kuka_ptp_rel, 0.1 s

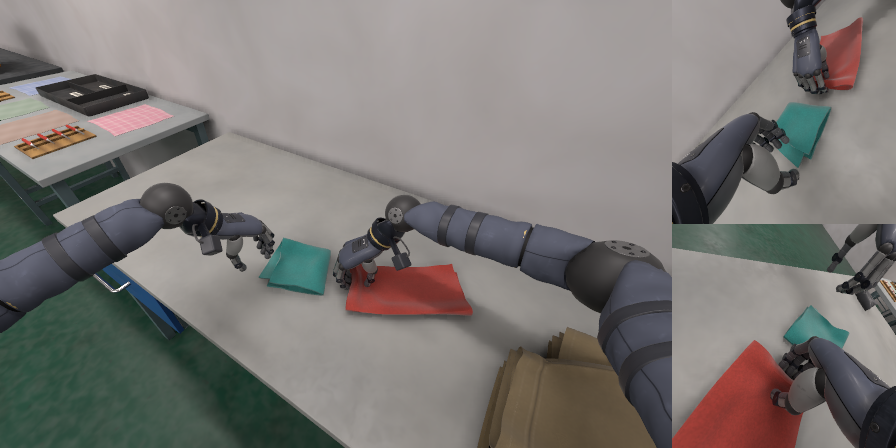R joints 75 26 -92 75 102 -56 -48, 559 -51 817, 0 -11 -99, 2 99 -11, 31, tips 15 24 124, 21 73 125, 4 68 125, -13 67 122, -28 68 109. L joints 62 52 -65 102 76 -58 -3, 556 178 908, 0 -1 -100, -67 74 -1, 42, tips 15 -18 124, 21 -75 126, 4 -75 126, -13 -76 122, -27 -78 109. Torso joints 670. Base. Head 0 42. Camera 133 1 1389, 74 0 -67, 0 -100 0

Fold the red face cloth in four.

R: PTP_REL {A1 -0.05, A2 0.32, A3 0.06, A4 0.19, A5 0.01, A6 -0.05, A7 -0.14}
R: GRIP(24.5)
R: SET_thumb({thumb_x -0.1, thumb_y 1.8, thumb_z -0.1})
R: SET_middle({middle_x 0.0, middle_y -1.8, middle_z 0.0})
R: SET_ring({ring_x 0.0, ring_y -2.2, ring_z 0.0})
R: SET_little({little_x 0.0, little_y -2.0, little_z 0.0})
